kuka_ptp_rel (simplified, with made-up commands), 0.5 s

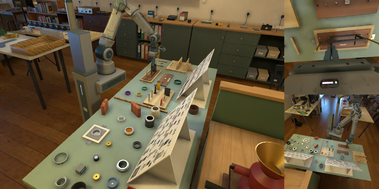R joints 3 25 -57 123 29 46 1, 316 -309 85, 0 -1 -100, -98 -20 0, 4. Torso joints 489. Base. Camera -871 -1046 680, 68 49 -54, 59 -81 2

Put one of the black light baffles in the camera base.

PTP_REL {A1 1.07, A2 0.89, A3 1.25, A4 0.53, A5 1.27, A6 -1.21, A7 -1.02}
GRIP(0.0)
